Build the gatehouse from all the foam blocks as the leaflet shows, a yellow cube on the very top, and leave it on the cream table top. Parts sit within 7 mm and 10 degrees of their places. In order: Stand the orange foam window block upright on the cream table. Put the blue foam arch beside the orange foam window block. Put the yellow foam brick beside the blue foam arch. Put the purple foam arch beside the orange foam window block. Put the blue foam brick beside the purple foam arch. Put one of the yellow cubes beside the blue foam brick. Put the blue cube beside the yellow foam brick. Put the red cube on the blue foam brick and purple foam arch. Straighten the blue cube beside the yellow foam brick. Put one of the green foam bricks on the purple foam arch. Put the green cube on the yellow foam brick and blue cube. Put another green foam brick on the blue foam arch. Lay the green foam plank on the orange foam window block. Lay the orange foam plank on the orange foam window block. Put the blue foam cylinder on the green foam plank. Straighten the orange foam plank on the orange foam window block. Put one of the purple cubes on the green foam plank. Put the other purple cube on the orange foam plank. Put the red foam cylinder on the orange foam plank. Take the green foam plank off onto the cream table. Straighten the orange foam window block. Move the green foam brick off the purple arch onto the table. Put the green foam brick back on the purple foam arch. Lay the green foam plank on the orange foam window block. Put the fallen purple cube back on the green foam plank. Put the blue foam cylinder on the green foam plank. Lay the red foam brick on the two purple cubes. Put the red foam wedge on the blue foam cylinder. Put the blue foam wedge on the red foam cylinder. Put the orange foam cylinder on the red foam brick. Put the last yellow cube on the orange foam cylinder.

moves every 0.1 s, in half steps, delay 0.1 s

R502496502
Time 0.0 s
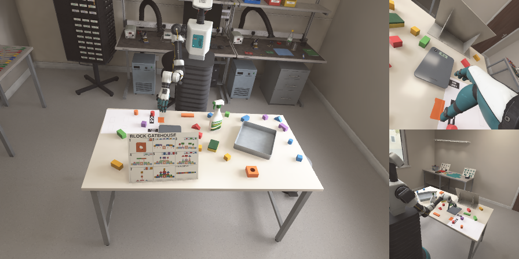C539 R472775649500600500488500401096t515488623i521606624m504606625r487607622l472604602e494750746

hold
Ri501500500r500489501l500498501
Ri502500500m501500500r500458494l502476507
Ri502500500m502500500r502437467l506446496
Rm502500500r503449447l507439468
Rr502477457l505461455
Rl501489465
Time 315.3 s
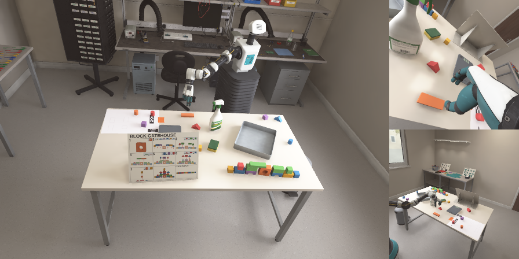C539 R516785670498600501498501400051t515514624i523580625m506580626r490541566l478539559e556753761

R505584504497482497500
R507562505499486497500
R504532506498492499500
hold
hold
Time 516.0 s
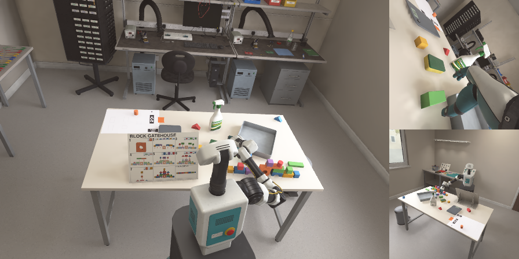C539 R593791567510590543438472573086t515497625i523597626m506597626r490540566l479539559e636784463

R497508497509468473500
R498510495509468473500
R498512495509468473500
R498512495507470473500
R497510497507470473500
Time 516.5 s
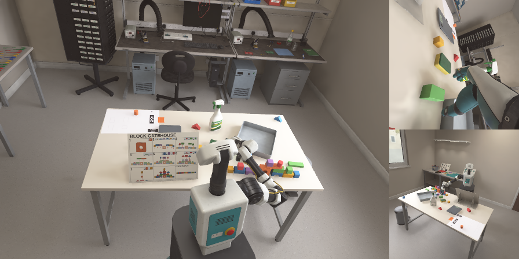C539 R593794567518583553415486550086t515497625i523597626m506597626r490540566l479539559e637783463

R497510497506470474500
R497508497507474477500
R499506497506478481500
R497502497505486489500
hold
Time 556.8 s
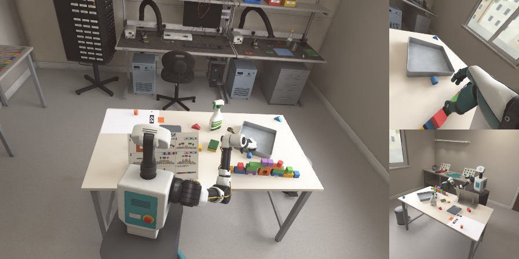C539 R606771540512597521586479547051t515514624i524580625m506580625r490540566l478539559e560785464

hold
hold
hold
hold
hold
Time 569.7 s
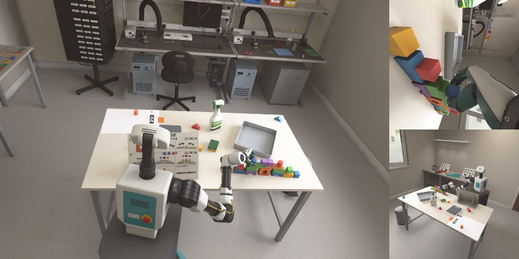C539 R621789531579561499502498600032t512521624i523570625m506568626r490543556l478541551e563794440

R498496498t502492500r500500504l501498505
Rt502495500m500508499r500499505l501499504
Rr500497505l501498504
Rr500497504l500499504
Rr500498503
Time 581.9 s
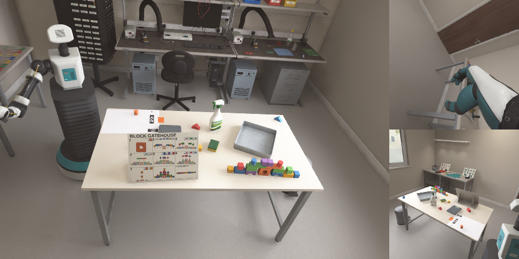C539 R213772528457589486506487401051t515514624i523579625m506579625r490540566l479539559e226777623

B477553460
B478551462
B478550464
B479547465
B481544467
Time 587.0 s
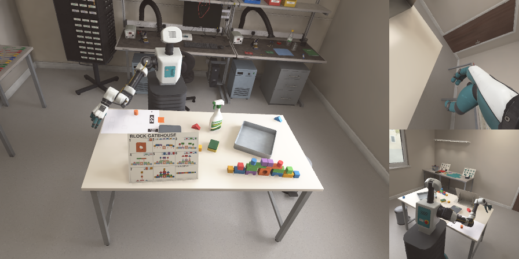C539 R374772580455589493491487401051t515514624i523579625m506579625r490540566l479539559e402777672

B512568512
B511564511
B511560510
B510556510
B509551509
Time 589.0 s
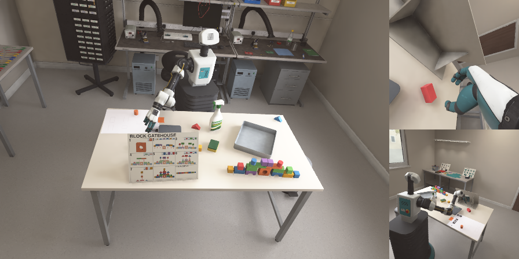C539 R449773579456589489498487401051t515514624i523579625m506579625r490540566l479539559e470778673

hold
R494508498500506494500
R490518494499514487500
R481532488500522478500
R478538486500528474500
R476542486499530471500
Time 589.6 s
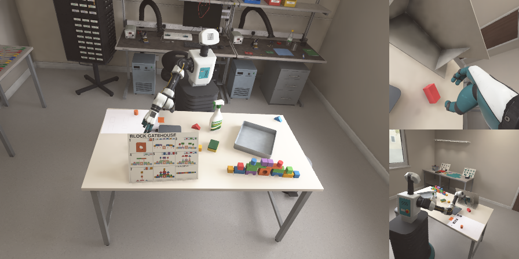C539 R446780577468595496481489402051t515514624i523579625m506579625r490540566l479539559e470776672

R476544484499530471500
R476544484499528471500
R476544484499528471500
R476542486498528473500
R477538488497526475500
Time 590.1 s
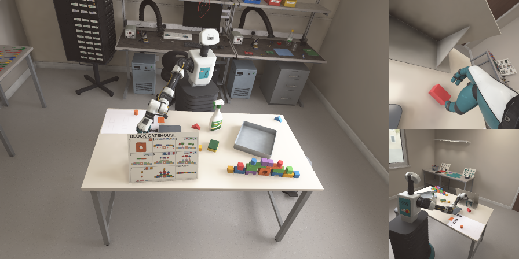C539 R440791572490600500457496410051t515514624i523579625m506579625r490540566l479539559e470772669

R482532490498522480500
R487522495500516485500
R494510498499510491500
hold
hold
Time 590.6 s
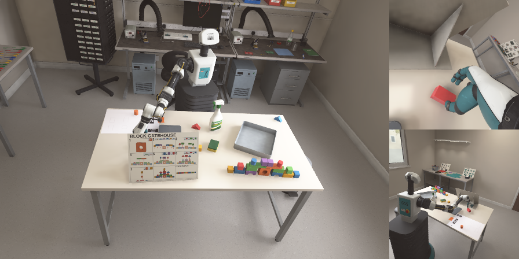C539 R439796571500600500448500415051t515514624i523579625m506579625r490540566l479539559e470769667

hold
hold
R501518509
R500540515
R500554515
R500548511
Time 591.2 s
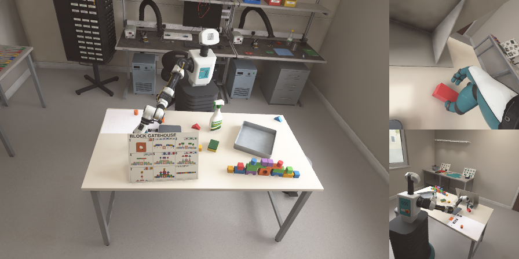C539 R438804573500600500448500415051t515514624i523579625m506579625r490540566l479539559e469773670

R501538507
R502528505
R503512503
hold
hold
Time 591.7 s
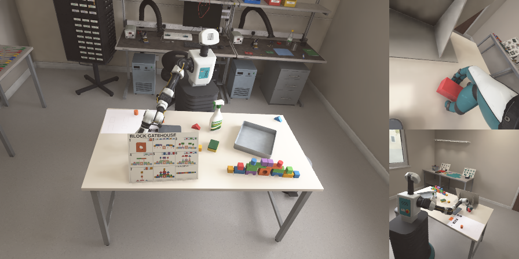C539 R438809573500600500448500415051t515514624i523579625m506579625r490540566l479539559e469775672

R501496503t500505500i500495500m500496500
hold
Rt500505500m500496500
Rt500504500i500496500m500496500
Rt500504500i500496500m500496500
Ri500496500m500496500
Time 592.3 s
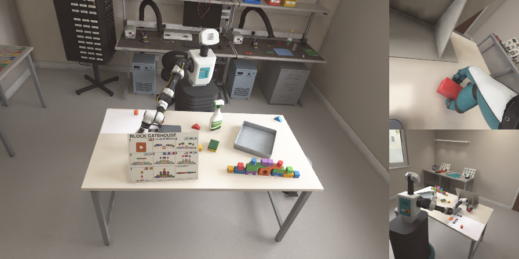C539 R438809573500600500448500415039t515520624i523573625m506574625r490540566l479539559e469775672

Rt500503500i500496500m500496500
Rt500503500i500496500m500496500
Rt500499500i500496500m500496500
Rt500501500i500501500m501500500
Rt501506499i500499500m500499500r500501499l500500499
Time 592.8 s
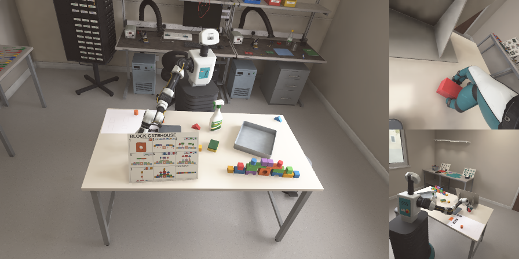C539 R438809573500600500448500415033t515520624i524569625m506569625r490540566l479539559e469775672

Rt501512498i500498499m500498499r500500497l500500497
R501492503t501512498i499495499m500496499l501500497
R501478503t501511498i499493499m500494498r500500497l501501497
R501458503r500500497l501501497
R503432503
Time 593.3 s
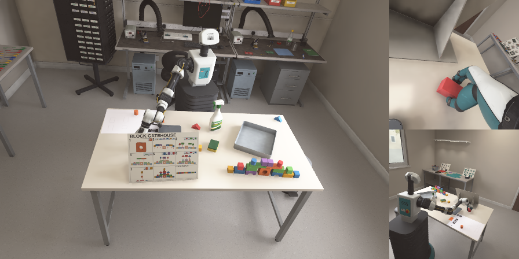C539 R438805573500600500448500415031t515523624i523569626m507569625r490540561l479540555e469775671

R502414505r500500497l500500498
R501392503
R501378503r500501497l500500498
R501370503502500501500
R503368503
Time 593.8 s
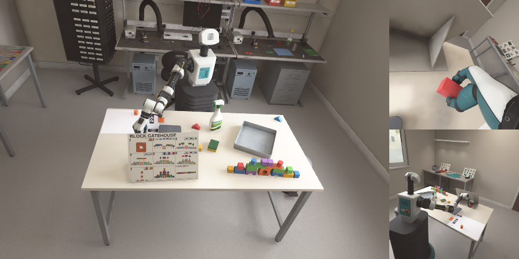C539 R438782573500600500448500415031t515523624i523569626m507569625r490540557l479540552e469765666

R503368503r500501499l500501499
R503368503
R501368503
R503370503r499501499l500501499
R503368503
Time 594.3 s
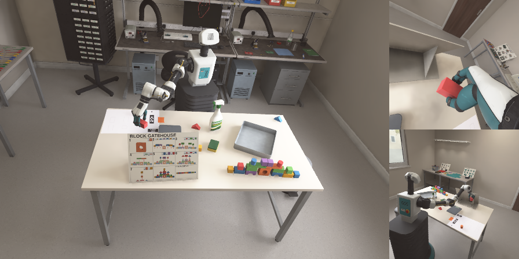C539 R439752572500600500448500415031t515523624i523569626m507569625r490542556l478541551e474745657

R503372503
R503386503
R503408503
R502444505
hold
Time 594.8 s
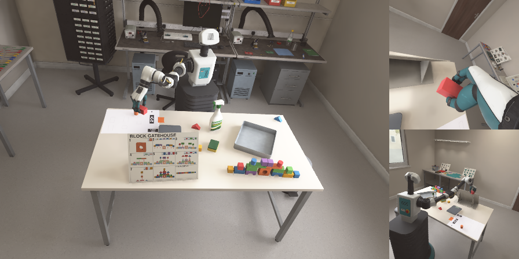C539 R439728573500600501448500415031t515523624i523569626m507569625r490542556l478542551e480720655

hold
R501496503
hold
hold
hold
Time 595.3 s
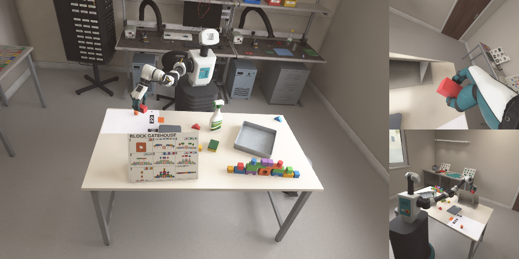C539 R439728572500600500448500415031t515523624i523569626m507569625r490542556l478542551e480719655

hold
R502498505
hold
R501498507
hold
hold
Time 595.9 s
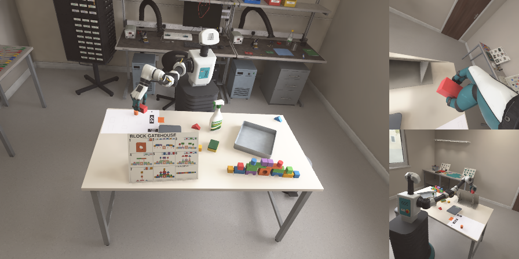C539 R439728573500600500448500415031t515523624i523569626m507569625r490542556l478542551e480720655

hold
B500501501
B500507509
B500518524
B500530541
B500541555
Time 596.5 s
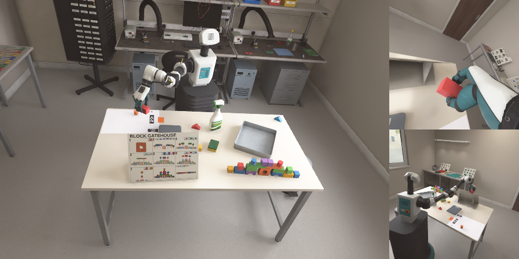C539 R450728570501600501452501412031t515523624i523569626m507569625r490542556l478542551e494721654

B499548565
B499553571
B499552569
B499548564
B499540555
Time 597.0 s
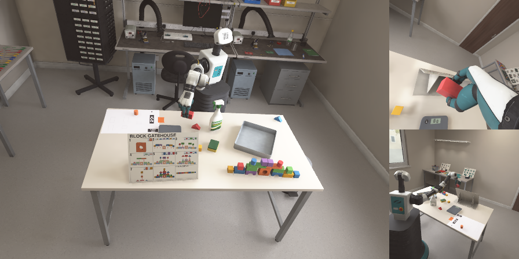C539 R530727565499600500476500403031t515523624i523569626m507569625r490542556l478542551e544720656

B499530542
B500517524
hold
hold
hold
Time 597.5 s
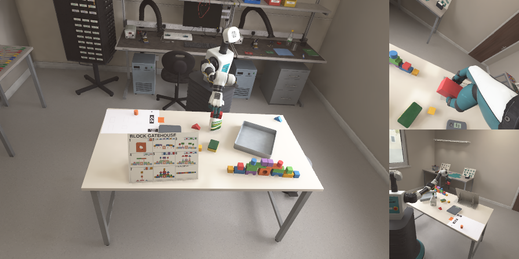C539 R553728568500600500484500401031t515523624i523569626m507569625r490542556l478542551e560720660

hold
hold
hold
hold
hold
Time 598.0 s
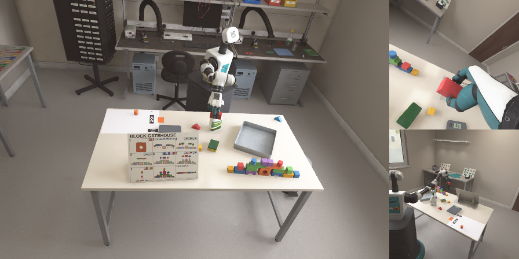C539 R553728568499600500484500401031t515523624i523569626m507569625r490542556l478542551e560720660

hold
Rt500510498i500494498r500501500
hold
hold
B504500505
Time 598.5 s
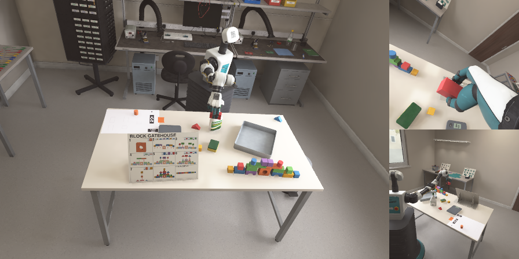C539 R553728568500600500484500401031t515523624i524568625m507569625r490543556l478542551e560720660

B511500513
B519501524
B527502533
B534503542
B539503548
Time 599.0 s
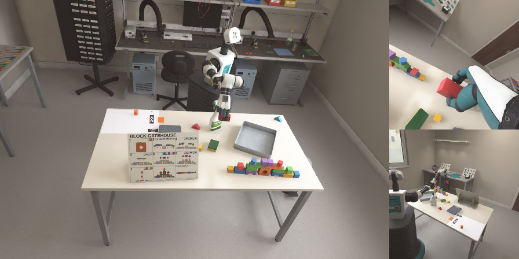C539 R580728559500600500493500400031t515523624i524568625m507569625r490543556l478542551e579720652

B543503554
B545503555
B546504556
B543504553
B539503550
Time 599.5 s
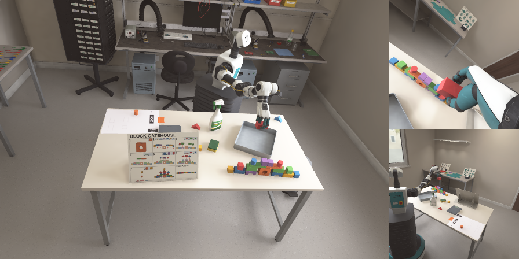C539 R641728549499600500513500401031t515523624i524568625m507569625r490543556l478542551e621720640

B534503543
B528502535
B521501526
B512500515
hold
